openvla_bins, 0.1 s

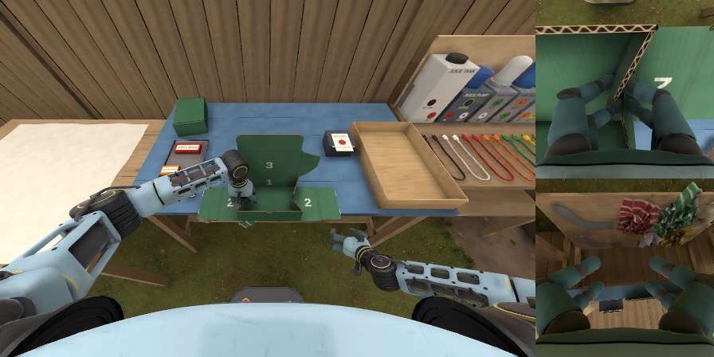R 284 213 686, -10 -15 98, -99 0 -10, 57, tips 19 -36 119, 19 37 119, -19 37 119, -19 -37 119. L -94 87 702, 1 58 81, -100 -2 2, 0, tips 18 -6 122, 19 -19 129, -19 -6 126, -19 7 125. Base. Head 0 54. Camera 1444, 0 -58 -81

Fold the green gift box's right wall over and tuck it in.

128 122 133 128 131 128 130 128 128 128 128 128 128 128 128 128 128 128 128 128 128 128 128 128 128 0 128 128 128 128 128 128 128 128 128 128 128 128 128 128 128 128 128
